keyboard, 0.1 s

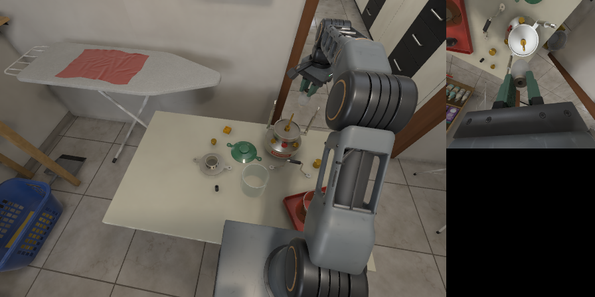R 296 476 573, 0 100 0, -60 0 80, 22. Base. Camera 812, 0 83 56, 100 0 0

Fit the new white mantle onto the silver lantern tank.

> a2 f9 x3
